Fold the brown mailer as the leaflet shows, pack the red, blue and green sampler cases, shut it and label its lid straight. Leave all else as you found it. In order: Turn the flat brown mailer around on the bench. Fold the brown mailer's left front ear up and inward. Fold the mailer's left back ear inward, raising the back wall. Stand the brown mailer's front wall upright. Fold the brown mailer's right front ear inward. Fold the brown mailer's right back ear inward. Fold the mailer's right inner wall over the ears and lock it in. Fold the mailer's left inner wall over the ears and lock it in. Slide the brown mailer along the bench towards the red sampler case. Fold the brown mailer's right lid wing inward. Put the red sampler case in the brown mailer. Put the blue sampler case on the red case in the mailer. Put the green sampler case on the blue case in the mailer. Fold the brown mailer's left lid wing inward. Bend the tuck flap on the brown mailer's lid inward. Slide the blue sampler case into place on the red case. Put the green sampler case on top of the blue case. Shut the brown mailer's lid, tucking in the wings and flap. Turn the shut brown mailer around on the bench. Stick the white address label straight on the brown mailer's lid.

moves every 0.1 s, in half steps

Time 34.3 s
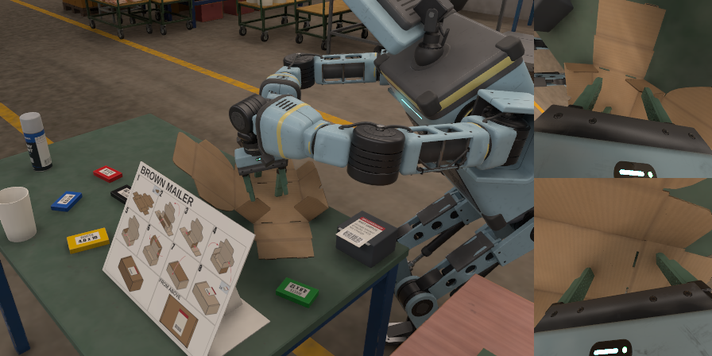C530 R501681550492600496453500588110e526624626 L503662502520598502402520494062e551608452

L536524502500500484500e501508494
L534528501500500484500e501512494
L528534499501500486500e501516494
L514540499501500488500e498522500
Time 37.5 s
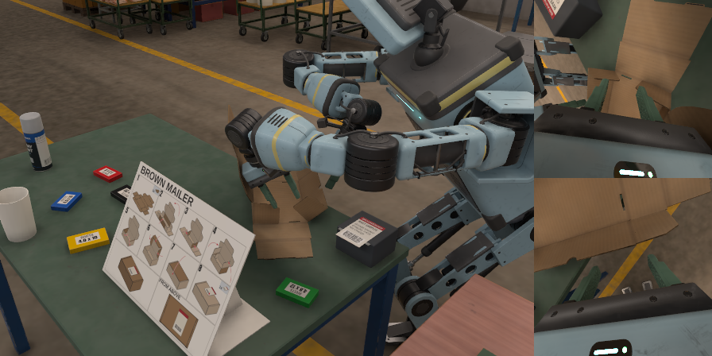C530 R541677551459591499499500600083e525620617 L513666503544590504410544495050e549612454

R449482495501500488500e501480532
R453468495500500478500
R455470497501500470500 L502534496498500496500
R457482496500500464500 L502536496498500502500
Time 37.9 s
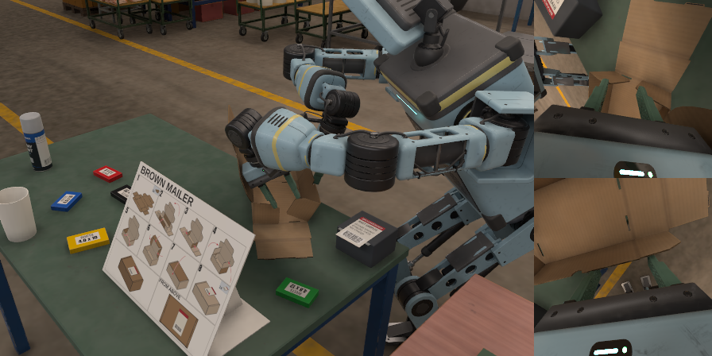C530 R532672550472596500498500600083e525616624 L513666503543590504410543495050e550612454

R465490496501502466500 L504538496497498510500
R476496496499502472500 L504540496496498521500
R486500497500500484500 L502542496497500526500
R492502497499500494500 L499542494497500528500
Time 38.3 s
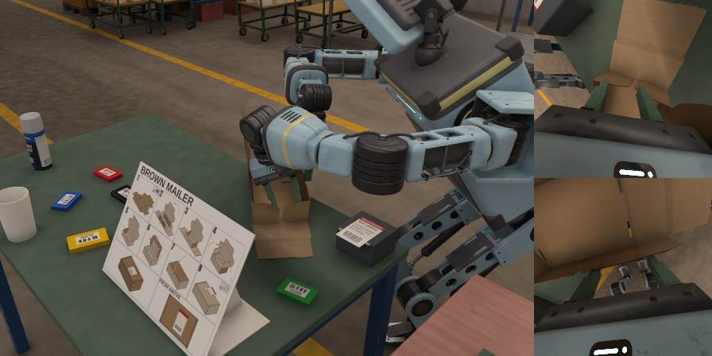C530 R527670550492600500498500600083e526618626 L513668503527596502404527494050e553611448

L499538494498500516500
R494502499500502500500
hold
hold
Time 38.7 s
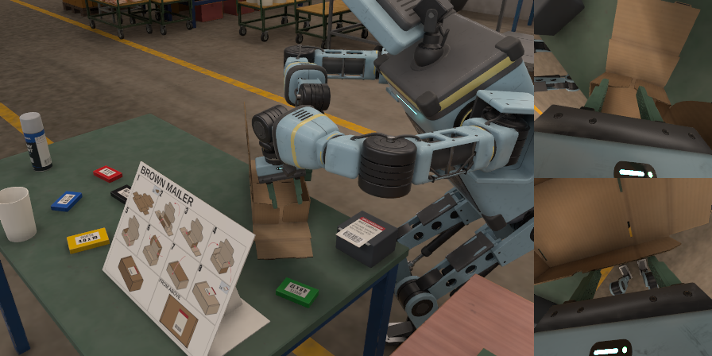C530 R527670550493600500498500600083e526618626 L514668503518598502402518494050e555610445

R492502497 L495534494500498496496
R490504505 L493534495
R502510538500500498500 L495532494497500494500
R512516575502498496500e516504577 L497532494
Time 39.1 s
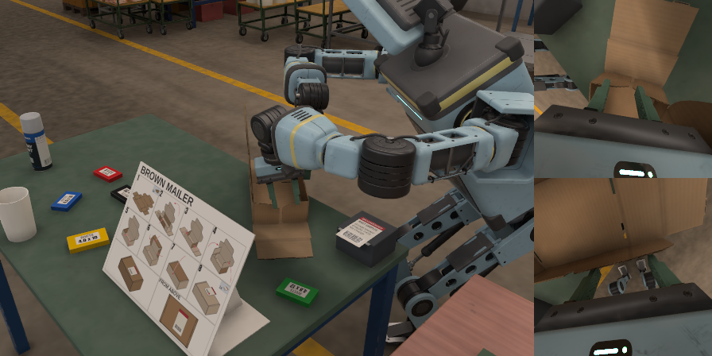C530 R527671555494600500498500600083e526618630 L513668503518598502402518494044e554610445

R508520596501496494500e526506594
R496520597501496492500e534508599
R485520592501496490500e537510591
R476518579501496492500e536510577
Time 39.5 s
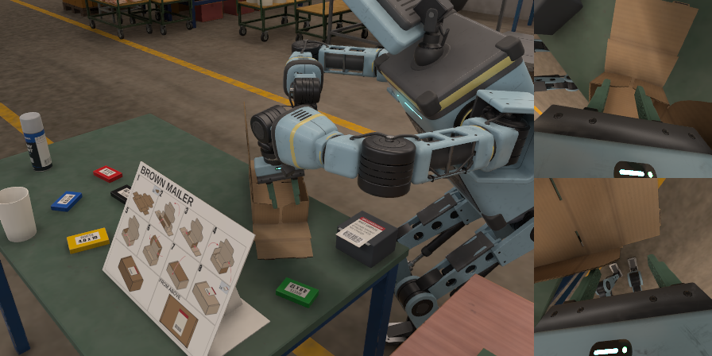C530 R527675575499600500495500600083e533620650 L513668503518598502402518494044e554610446

R456514545500498496500e520506538
R436510505496500498500e502502504
R433508471494500501500
R442508448494500501500
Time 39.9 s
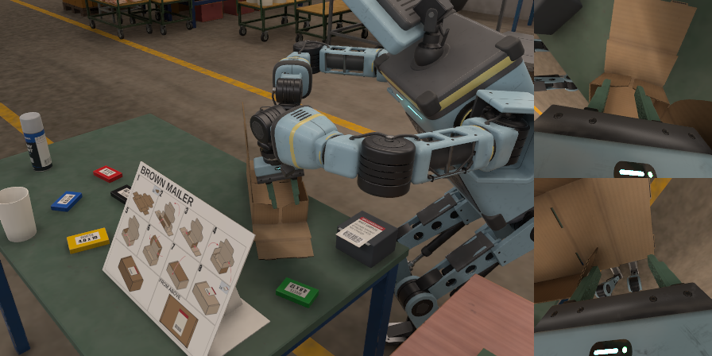C530 R515676575500600496494504600083e534621653 L513668503518598502402518494044e554610446

R467506431492500501500
R494506422490502499500
R525504429490502499500
R545506445492500499500
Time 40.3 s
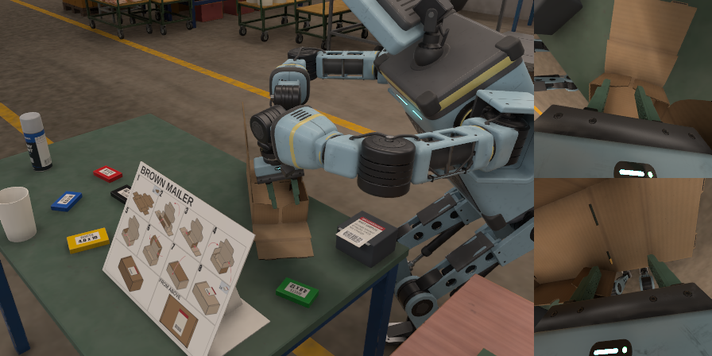C530 R517677561500599490494510599083e530624643 L513668503518598502402518494044e554610446

R535504470
R505502487498500500500e498496496
R453500497496500504500e498492498 L500534498
R410498503493500507500e500496502 Le498508502
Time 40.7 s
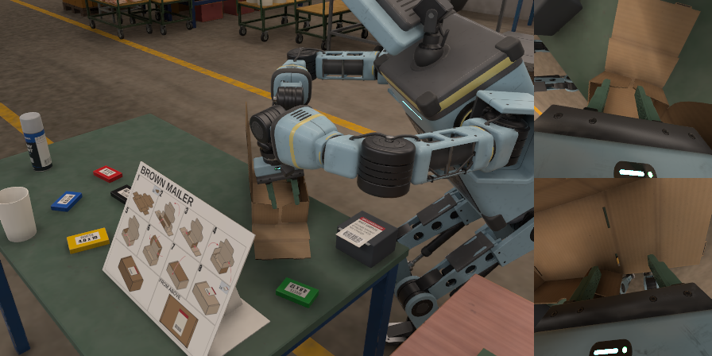C530 R513677558498599487494513599083e529624641 L513668502518598502402518494044e554610446

R406498528491500507500e508498523
R425498556488502505500
R448496582486502503500
R460494597484500502500
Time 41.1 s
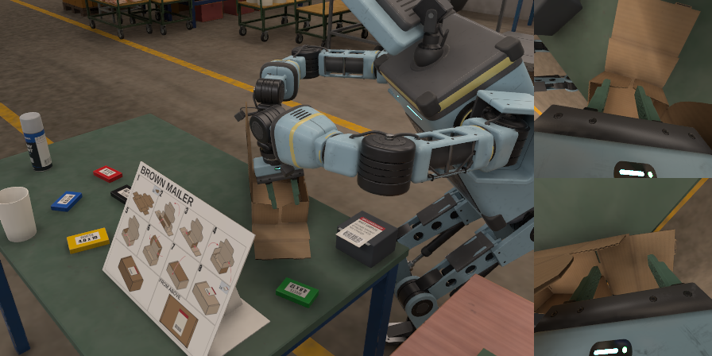C530 R499675571495597478494522597083e533624651 L513668502518598501402518494044e554609446

R466496602484500500500
R461498594486500499500
R442498562492500501500e519500526
R424502522e486494481
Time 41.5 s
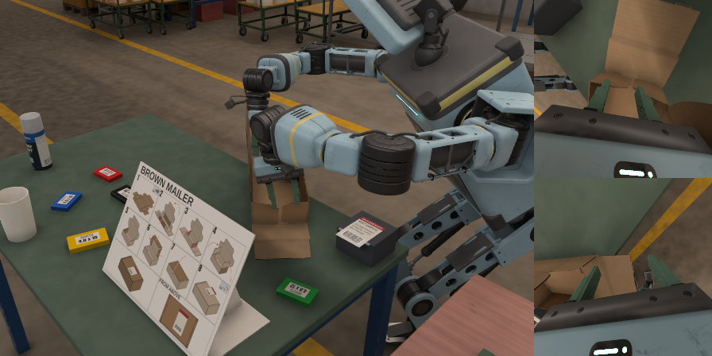C530 R489674588495595469494531595083e542626664 L513668502518598501402518494044e554609446

R428502485498500500500
R446504465
R481504454500502502500
R515504450501504506500
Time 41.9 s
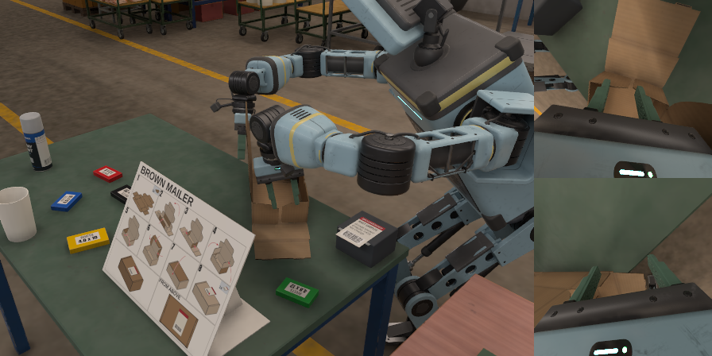C530 R482674580494595468494531595083e536626656 L512668502518598501402518494044e554609446

R549504467501504512500
R567506485504504518500
R564508473508506523500e510492517
R551510449513506525500
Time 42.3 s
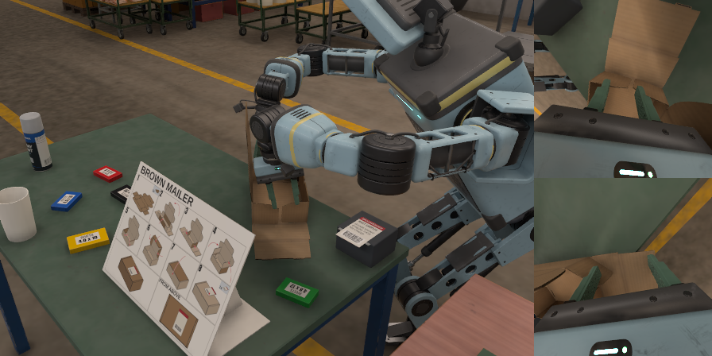C530 R495675574478594473494526596083e539625660 L513668502518598501402518493044e554609446

R529510429517506526500
R506512423517504524500
R474510426512504521500
R453512432510502515500e468500423
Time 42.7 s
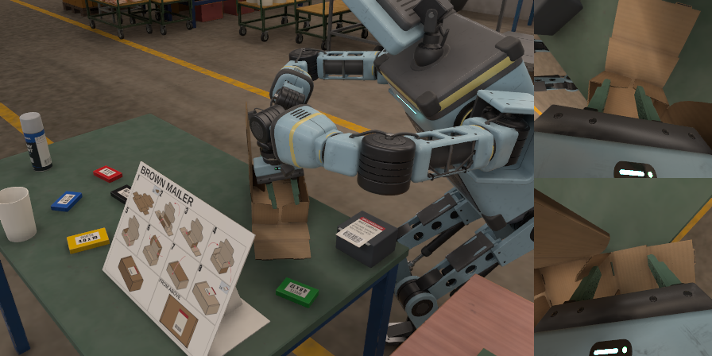C530 R494677559461591484494515599083e531626646 L513668502518598501402518493044e554609446

R460506460505500510500e481492452
R487496487502500502500e495494488
R517464508501500490500e501480508
R540434518500498478500e504462518
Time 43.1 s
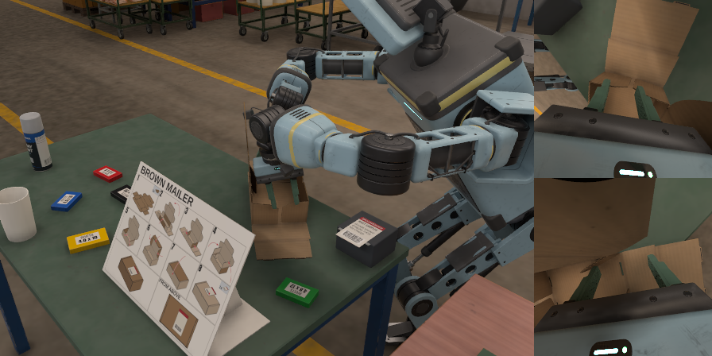C530 R494672557463592485494514599083e529623640 L512668502518598502402518493044e554609446

R545428532503498474500
R541440550505498473500
R530466577509496475500
R520490598512496477494
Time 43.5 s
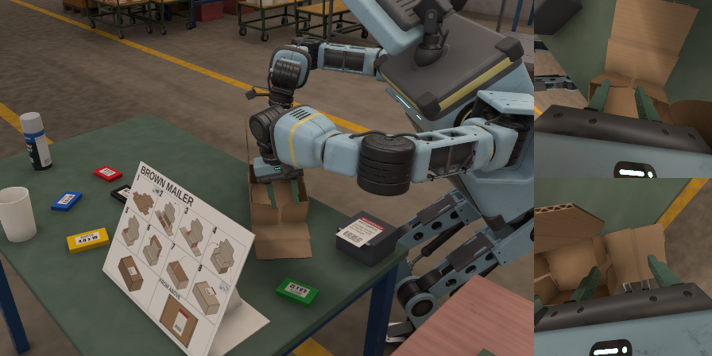C530 R503661570480597489494510599082e532616648 L512668502518598502402518493044e554609446

R509518604514494478500
R498536601512490483496e534508559
R492550597513488485500e534510553
R487556594513486487500
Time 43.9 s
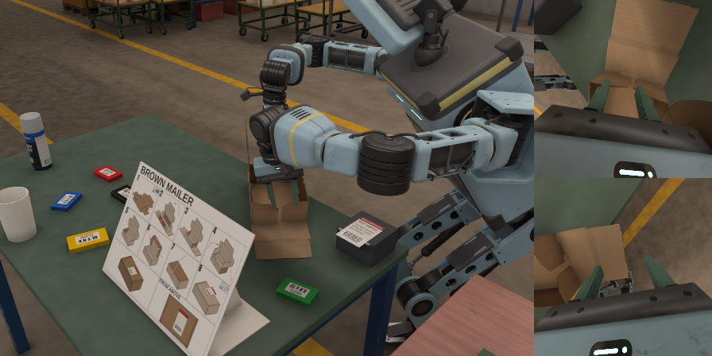C530 R503669591493600497487502599073e539618661 L512668502518598502402518493044e554609446

R488558584511486487500
R489560571509490489500
R492562543507494493500
R496558517
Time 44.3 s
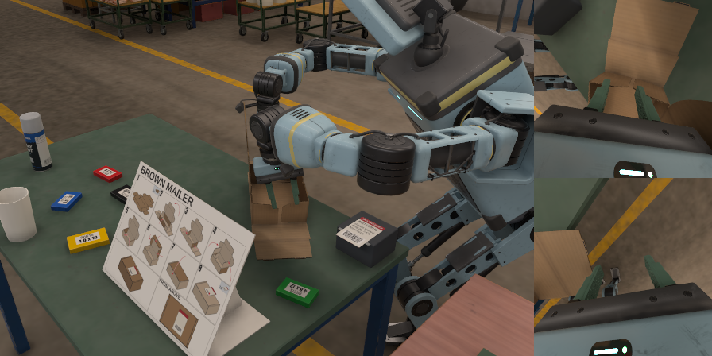C530 R501682604500600503480497598073e544623667 L512668502518598502402518493044e554609446

R498538502
R498514498
hold
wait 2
R496502498
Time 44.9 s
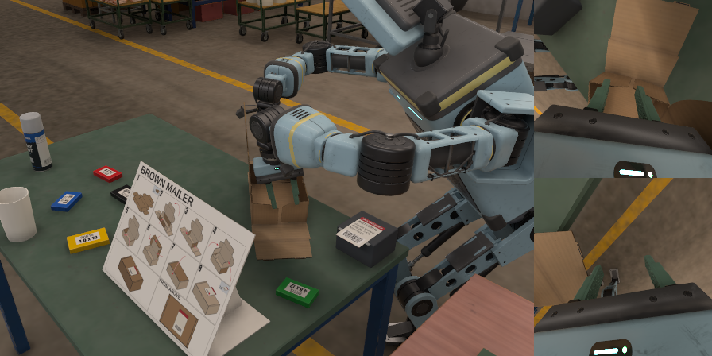C530 R501684604499600503481497598073e544625667 L512668502518598502402518494044e554609446

R494502499
R494504499
hold
hold
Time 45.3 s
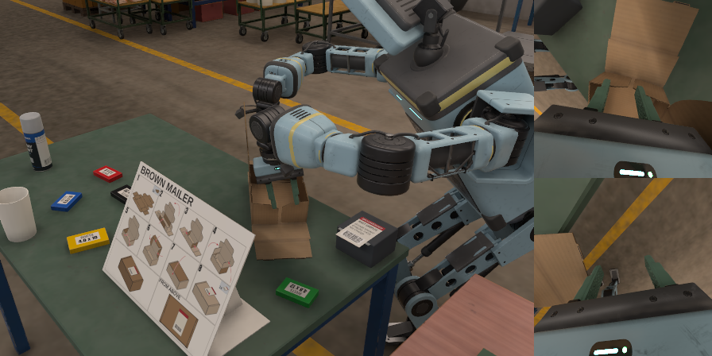C530 R501685604499600503480497598073e543625666 L512668502518598502402518494044e554609446

hold
R498498476497506508500 L502536498498500504500
R498492458496512519500e493494493 L500538496499500510500
R503482466496516524500e500486502 L502538496499500508500
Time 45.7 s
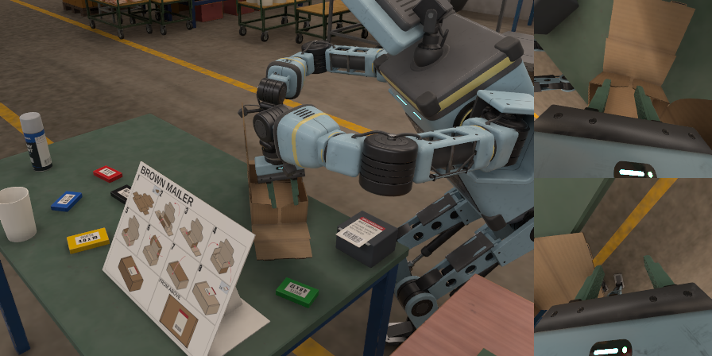C530 R501683600490600502487496599070e543625666 L512668502513599501401513493042e555609445

R504472479495516527500
R506468479492514525500
R506466477490514523500
R506470479485512514500
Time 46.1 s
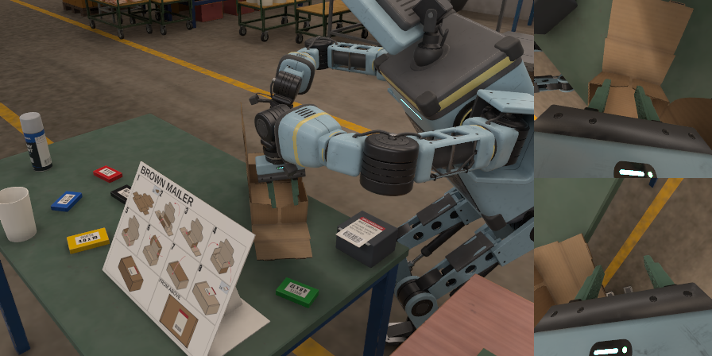C530 R502676598473596500500500600071e545622669 L512668502512599501401512493043e555609444

R506478477480512504500 L504538498
R505484473474508501500 L504538498500500498500
R503488466470500499500
R500488460474492499500
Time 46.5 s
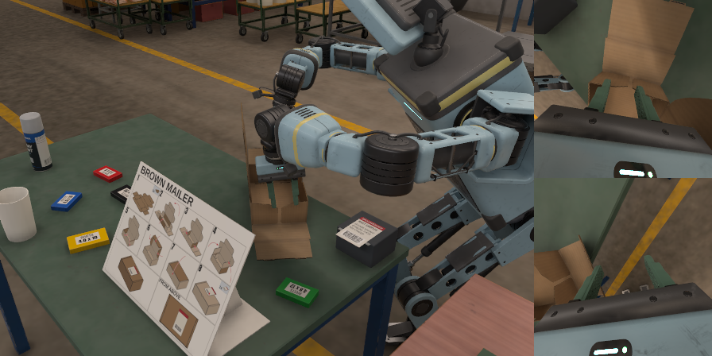C530 R503672593471594483503518598072e549622672 L512668502512599501401512493043e555609444

R499482454482488500500
R498472444492486499500
R498464438498486498500
R497464432500490500500e459480454
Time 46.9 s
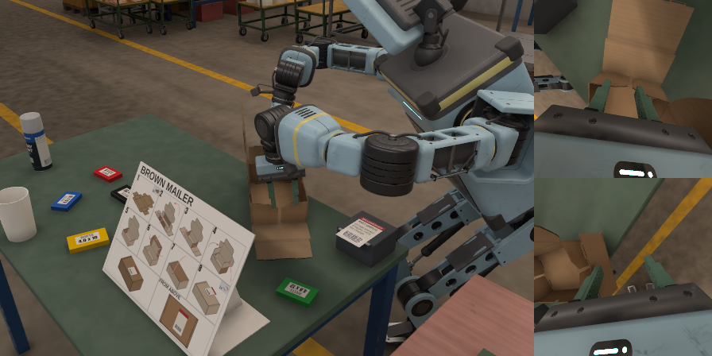C530 R503665582474593475495524597073e545622668 L512668502512599502401512493043e555609444

R499470434500496502500
R499484456500500502500
hold
hold
